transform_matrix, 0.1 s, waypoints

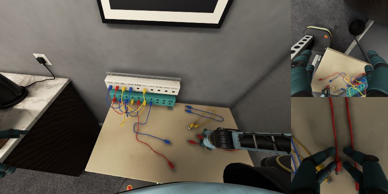R 278 -391 802, 28 -23 -93, -77 53 -36, 14, tips 19 -15 131, 19 15 131, -19 15 131, -19 -15 131. L 302 439 1021, 5 -26 -96, 99 16 1, 112, tips 19 66 131, 19 -66 131, -19 -66 131, -19 66 131. Base. Camera 126 -12 1447, 63 -11 -77, -17 -99 0
right matrix: -0.575 -0.769 0.279 0.278 -0.818 0.527 -0.230 -0.391 0.030 -0.360 -0.932 0.802; gripper: 0.014; thumb: 0.019 -0.015 0.131; index: 0.019 0.015 0.131; middle: -0.019 0.015 0.131; ring: -0.019 -0.015 0.131
left matrix: -0.157 0.986 0.049 0.302 0.951 0.165 -0.262 0.439 -0.266 0.006 -0.964 1.021; gripper: 0.112; thumb: 0.019 0.066 0.131; index: 0.019 -0.066 0.131; middle: -0.019 -0.066 0.131; ring: -0.019 0.066 0.131
base: 0.000 0.000 0.000

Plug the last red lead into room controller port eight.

right matrix: -0.574 -0.786 0.232 0.286 -0.819 0.539 -0.198 -0.398 0.030 -0.303 -0.952 0.800; thumb: 0.019 -0.014 0.131; index: 0.019 0.014 0.131; middle: -0.019 0.015 0.132
left matrix: -0.157 0.986 0.049 0.303 0.951 0.165 -0.261 0.439 -0.266 0.005 -0.964 1.021
base: 0.000 0.000 0.001
